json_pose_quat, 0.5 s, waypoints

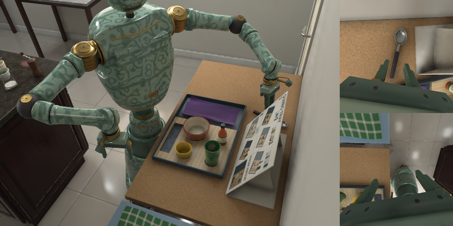R 375 -330 168, 0 -1 -100, -70 -71 0, 100. L 516 439 79, 22 -10 -97, 20 -97 15, 40. Base. Camera 1173 -567 1111, -62 39 -68, 59 80 -8
{"right": {"position": [0.375, -0.330, 0.168], "rotation": [0.003, 0.926, -0.378, 0.003], "gripper": 0.100}, "left": {"position": [0.516, 0.439, 0.079], "rotation": [0.063, 0.987, 0.108, 0.103], "gripper": 0.040}, "base": [0.000, 0.000, 0.000]}

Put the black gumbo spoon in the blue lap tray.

{"right": {"position": [0.376, -0.330, 0.167], "rotation": [0.002, 0.926, -0.377, -0.002]}, "left": {"position": [0.526, 0.433, 0.024], "rotation": [0.063, 0.986, 0.115, 0.103]}, "base": [0.000, 0.000, -0.001]}
